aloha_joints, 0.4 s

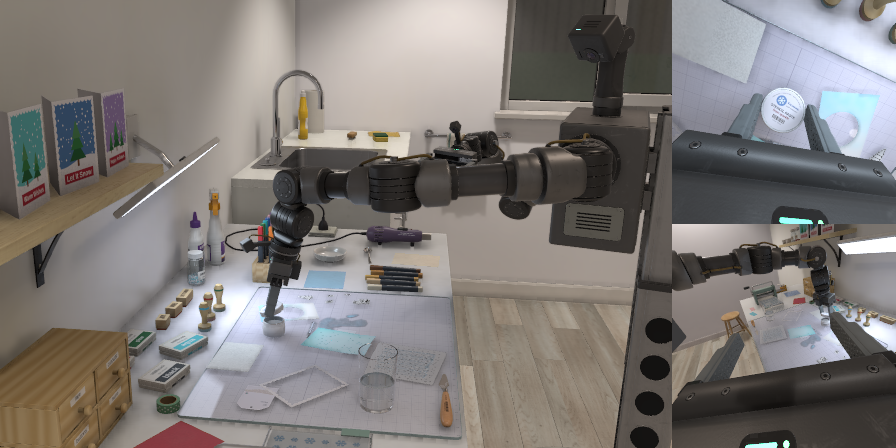R joints 38 33 -15 129 -61 10 -107, 443 -69 1089, 10 99 -7, 99 -9 6, 110. L joints 86 32 -94 48 -73 -8 -50, 695 420 836, 21 10 -97, 42 -91 0, 54. Torso joints 683. Camera -10 1720 1438, 37 -89 -27, -92 -39 1
[1.499, 0.561, -1.639, 0.839, -1.271, -0.131, -0.864, 0.49, 0.671, 0.572, -0.260, 2.243, -1.062, 0.180, -1.862, 1.00, 0.683]

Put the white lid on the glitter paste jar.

[1.464, 0.557, -1.641, 0.843, -1.226, -0.151, -0.859, 0.40, 0.671, 0.572, -0.259, 2.244, -1.062, 0.181, -1.862, 1.00, 0.683]
